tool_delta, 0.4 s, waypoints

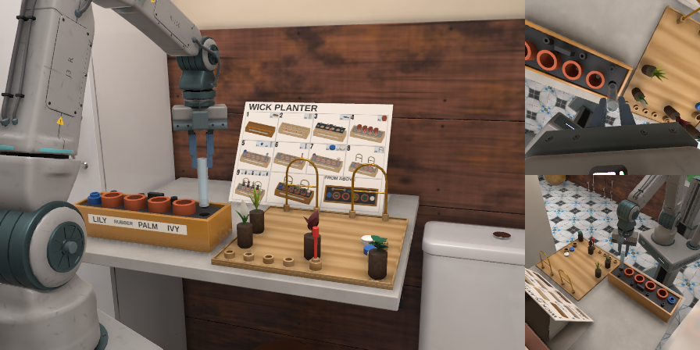R -134 241 1035, -1 100 0, 99 1 13, 21. Camera 427, -1 25 97, 100 2 0

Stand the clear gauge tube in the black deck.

R500499511500500501479
